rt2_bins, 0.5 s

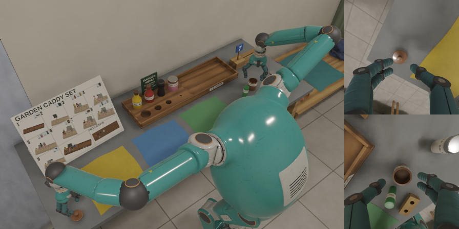R 296 -453 908, 0 0 -100, -79 -61 0, 68, tips 0 -43 145, 12 42 146, -12 41 147. L 343 662 910, 1 0 -100, 35 -94 0, 36, tips 0 27 146, 12 -26 146, -12 -26 146. Base. Camera -344 790 2074, 48 -47 -74, -70 -71 0

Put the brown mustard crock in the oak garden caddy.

0 128 129 104 128 128 128 117 128 128 128 128 128 128 128 128 128 128 128 128 128 128 128 182 128 128 128 128 128 128 128 128 128 128 128 128
